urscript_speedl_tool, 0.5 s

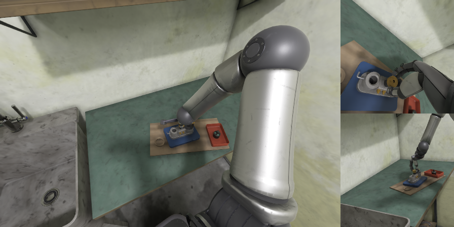R 54 540 415, 0 100 0, 12 0 99, 29, tips 10 18 105, 21 59 106, 6 61 106, -9 36 47. Base. Head -30 48. Camera 645, 0 74 67, 100 0 0

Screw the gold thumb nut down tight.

speedl(in_tool([-0.061, 0.027, -0.141, 0.00, 0.00, 0.00]), a=5)
rq_move(110)
set_thumb([0.004, -0.010, 0.000])
set_index([-0.002, 0.014, 0.000])
set_middle([0.000, 0.012, 0.000])
set_ring([0.001, -0.004, 0.015])
set_base([0.000, 0.000, 0.000])
set_head([0.00, 0.00])
